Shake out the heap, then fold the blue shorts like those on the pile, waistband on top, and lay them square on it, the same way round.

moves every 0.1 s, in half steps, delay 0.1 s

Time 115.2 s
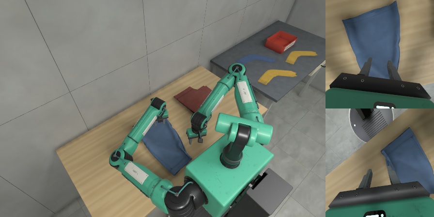C550 R546787418498600497403498476046e607705485 L489784452501599511597496522045e443753371

R484512503496516502500 L476502425505520496500
R484512499495516503500 L478502424503520497500
R484514499495518504503 L479502422505520496503
R487514500495520504500 L484502422505522496500
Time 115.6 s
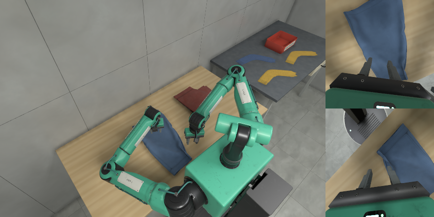C550 R542790419496600494401495489046e607708486 L484785436506599514599493508045e433755356

R486514498495520504500 L488504422505524496500
R487516495495520504500 L494506426504524494500
R489516494495520503500 L500506428504522494500
R490516493495520503500 L505506429505524496500
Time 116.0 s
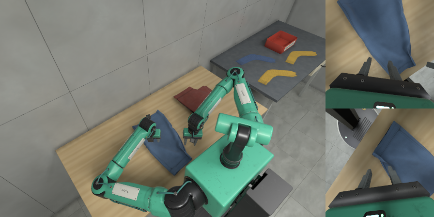C550 R539793419492599491400492504049e607712486 L482786420512598517599489490048e426758339

R489516496495520504500 L510508436506524495500
R491518495495522504500 L517508441506524495500
R492518493495522504503 L525508444505524496503
R494518492493522503500 L531510448505524497500
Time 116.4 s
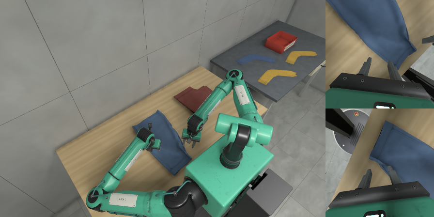C550 R537797418488599489403490521049e607717487 L484788406519596519595487472048e423759324

R494518492491524504500e507520501 L534512455509524500500
R495516489492526506500 L538516458510524502500
R500516485489526505500 L540522462511524504500
R501516484489526505500 L540528464511522506500
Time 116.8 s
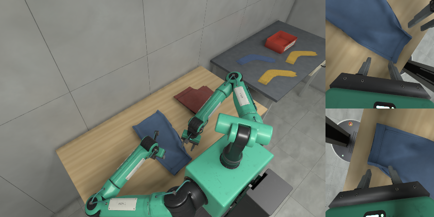C550 R535801416482597485408489539052e608722487 L492791397522595521588490454051e423762317

R503516483492526506500 L542530467511522506500
R505516482492524506500 L544532471511520506500
R506514480491522504503 L545532473511520504503
R507512481491522504500 L545532477511518504500
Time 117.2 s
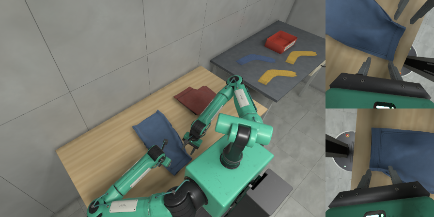C550 R536805412475595482418489556052e612729487 L501799390521594526580499440051e425766313

R507512481493520503500 L542532481511516504500
R508512483493518503500 L543530484509516505500
R506510484493516503500 L540526486506514504500
R507508486495514503500e507518497 L535522490505512502500
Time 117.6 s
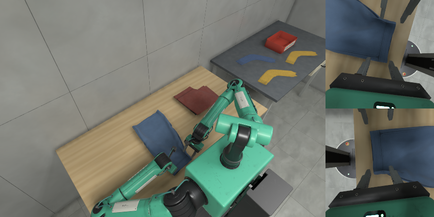C550 R537808409470593480427491568055e614736486 L510806387522593530572506431054e428772312

R506508489496512502500e505516497 L530518493505510502500
R503504492e502508499 L519510493
R503500497498502501500e504502498
Re502496499
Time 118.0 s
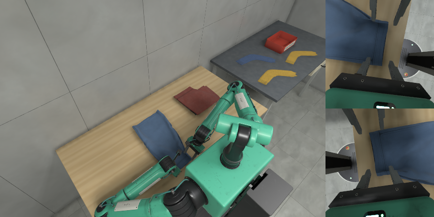C550 R538809407467592480432492573055e616739486 L515809385522592531568508427054e430777313

hold
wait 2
L500500500
R500500500 L501500502
hold
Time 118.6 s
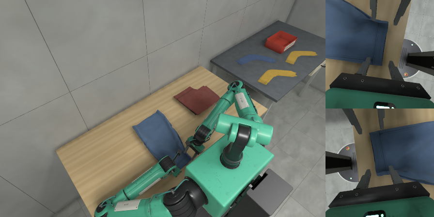C550 R538809407467592480432492573055e616739486 L515809385522592531568508427054e430776313

hold
hold
R502504499 L499506498
R502512499 L499512498
R502518499 L500518500501502502500
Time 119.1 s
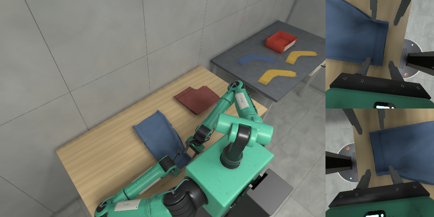C550 R538810407467592480432492573055e616739486 L514810386522592531568508427054e431777313

R500522500503500501500 L498520501
R500524500 L498524501
R500524500 L497526499
R500524500 L498524501
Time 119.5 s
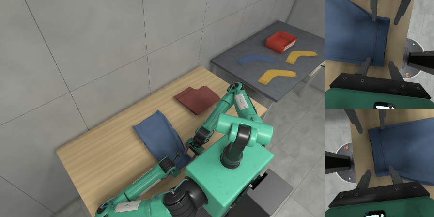C550 R538814407467592481432491573055e616742485 L514814386522592531567509426054e431778311

R502524499 L498522501
R502518499 L500518500
R500514500 L500514500
hold
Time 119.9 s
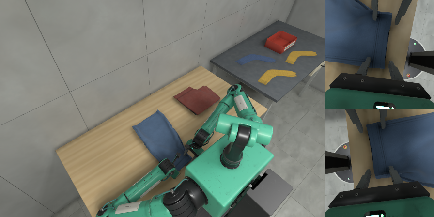C550 R538819408467592481432491573055e617746484 L513820386522592531567509426054e432779309

hold
hold
R502500499 L502500499
R500502500 L502502499
R499502498 L502504499
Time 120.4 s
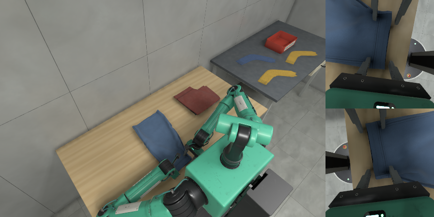C550 R538821408467592481432491573055e617746484 L513821387522592531567509426054e432780309

R498502496 L503504501
R498504496 L503504501
L503504501
R501502497 L502504499
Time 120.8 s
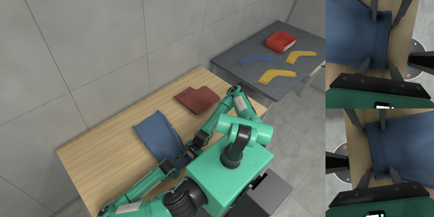C550 R537822408467592481432491573055e616747484 L514822387522592531567509426054e433780309

R501504497 L502504499
R499504498 L503504501
R499504498 L503504501
R499502498500500500494 L502504499500500500494
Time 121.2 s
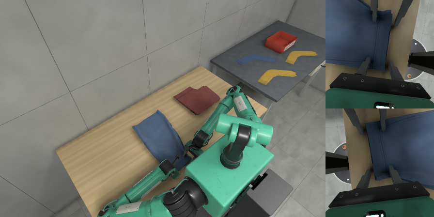C550 R537822408467592481432491573055e616748484 L514823387522592531567509426054e433781309

R501502497 L502504499
hold
R501502497
R501504497500500500494 L502504499500500500494
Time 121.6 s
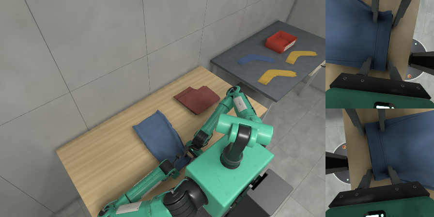C550 R537823407467592481432491573049e616748484 L514823387522592531567509426049e433781309

hold
R501502497 L502504499500500500497
hold
R501504497500500500493 L503504497499500498495
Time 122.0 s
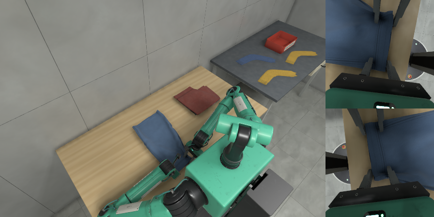C550 R537823407467592481432490573043e616748484 L514823388521592532567510426041e433781309

hold
hold
hold
R501502497499500498493 L503506497497500499493
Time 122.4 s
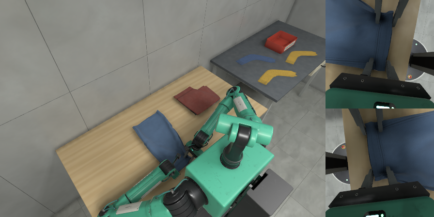C550 R537823408466592482432490573037e616748484 L514823388522592532567510427036e433781309

hold
R503504497 L503504497
hold
R503504497497500499493 L503506497499500498494
hold
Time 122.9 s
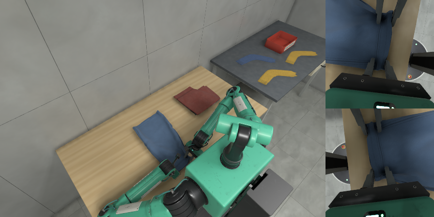C550 R536823408466592482432490573030e616748484 L514823388522592532567510427030e433781309

hold
hold
R503504497499500498493 L503504497497500499493
hold
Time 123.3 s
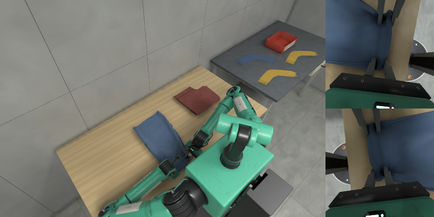C550 R536823408466592481432490573024e616748484 L514823388522592533567510427025e433781308

hold
L503506497
R503504497499500498493 L503506497498500501492
hold
R502506499
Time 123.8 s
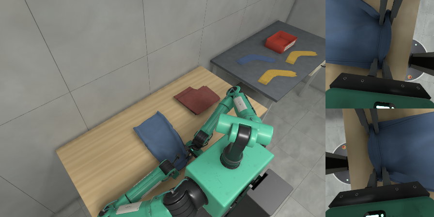C550 R537822407466592481432490573014e616748484 L514822388522592532567510427013e433781309

L499506498
R502504499499502498494 L499506498497500499495
hold
hold
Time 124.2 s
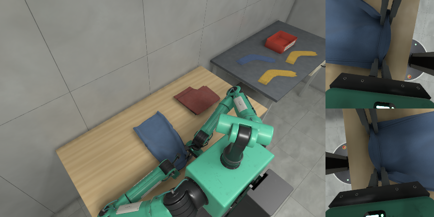C550 R537822407466592481433491573010e616748484 L514822388522592532567509427010e433781309

hold
R502506499500500500495 L500506496500500500495
R502504499500500500495
hold
hold
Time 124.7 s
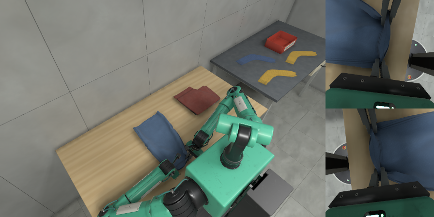C550 R537822407466592481433491573007e616748484 L514822388523592533567510427005e433781308

hold
L500506496496500502490
hold
hold
L500508496
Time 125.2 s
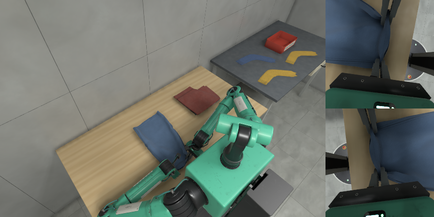C550 R537822407466592481433491573007e616748484 L514822388522592532567510427004e433781309

hold
hold
L500506496
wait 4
R497492503 L497494499
R494480507 L493482503498502501500
R493470508 L490470507
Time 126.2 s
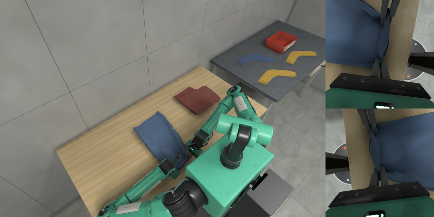C550 R536821408466592481433491573007e616748484 L513821388522592532567509426004e433780309

R493464510502502499500 L490464507
R492462512 L488462508498500501500
R489460514 L487462510497502499500
R488460517499502498500e494462505 L487460515
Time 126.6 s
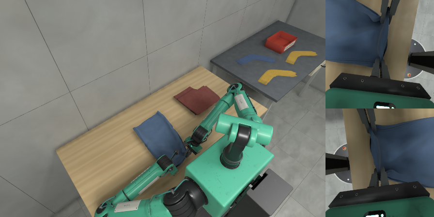C550 R534813410467592482433491574007e616743485 L511813390522592531566509426004e431777312

R486460517 L483460516
R483460521 L481460520
R480458524 L480458523
R478456528 L477458526498500501500
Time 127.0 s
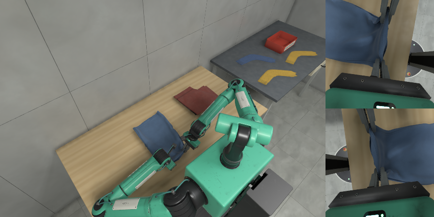C550 R531805415467593481434492575007e616735486 L507805394523592530566508425004e428772316

R476456529499500498500 L473458528
R473456532 L472458530
R472458535e499464503 L469460534
R471462538500500500500e496470500 L468462537500500500500
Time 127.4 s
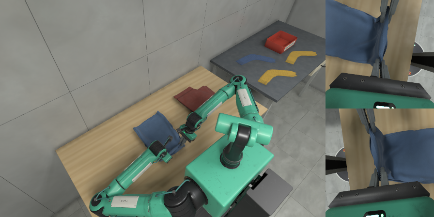C550 R525796422468593481434493575007e616728487 L501796401523593529566507425004e426767320

R467464539e494476501 L467466537
R466468540e492482502 L466470540497500499500
R465470543499500498500e489484501 L464470541e495486513
R464472545e487484500 L463470544e495478522
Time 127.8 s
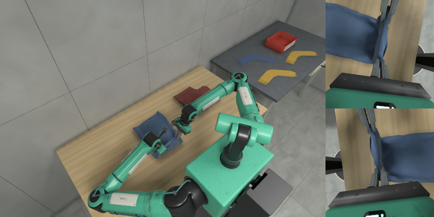C550 R517789431468593480434493575007e615723487 L494789410524593528566506425004e424762325

R462472546499500498500 L461472544500500500500
R458472548 L458474548
R457474551500500500500 L457476551497500499500
R460480552 L457480551
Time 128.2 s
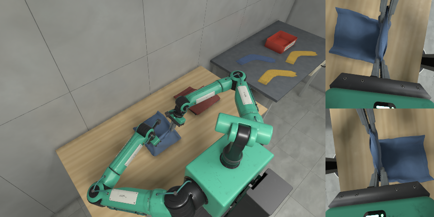C550 R509783441470593479434495575007e611720487 L485783420525593528566505425004e423757329

R457482551497500499500 L457482551
R457486551 L457488551500500500500
R457492551e471496498 L456494549
R457500551503500501500 L456500549
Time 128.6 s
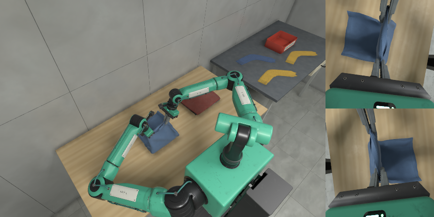C550 R499780453471593477433497575007e606720487 L476780432526593526566503425004e424754336

R456504553503500503500 L455504551502500504500
R458510552503502503500 L456510553
R458514552503502503500 L458516552503498503500
R457518551503500503500 L457518551503498503500
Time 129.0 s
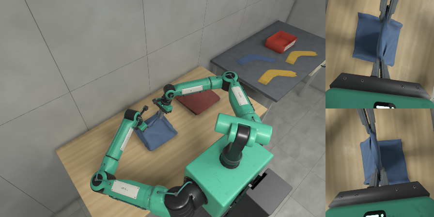C550 R489782464469593479434495575007e600721486 L466782444525593527566504425004e426753342

R457520551503500503500 L456520549503500503500
R461520549 L460522547503500503500
R462522546503500503500 L461524544504500505500
R465524543 L464524541
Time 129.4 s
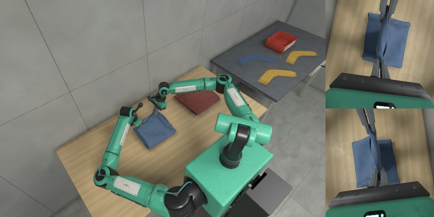C550 R480787476468593480434493574007e592724485 L457787455524593529566506425004e428753348

R467524539504502505500 L466524540503500503500
R469528538506502504500 L468528537504500505500
R471532538506500504500 L469532534505500506500
R471536533506500504500e463520486 L471536533504500505500
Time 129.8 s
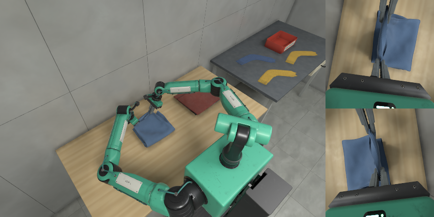C550 R473793485466593483434490574007e584729483 L450793463522592531565510425004e431754353

R473538532504500505500 L473540532504498505500
R475538531504500505500 L476540529504498505500
R478540528506500504500 L477540526504500505500
R480536524506502504500 L480538523504500505500
